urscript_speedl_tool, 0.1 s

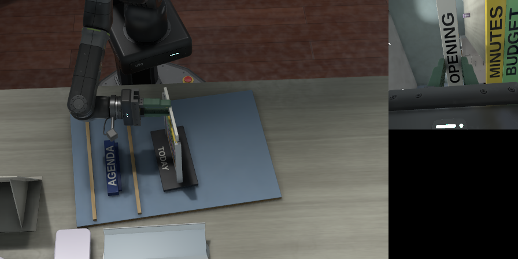R -87 1386 1094, 100 1 0, -1 100 3, 27. Camera 1619, -1 81 59, 100 1 0

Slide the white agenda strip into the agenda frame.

speedl(in_tool([0.002, 0.029, 0.002, 0.00, 0.00, 0.00]), a=5)
rq_move(255)
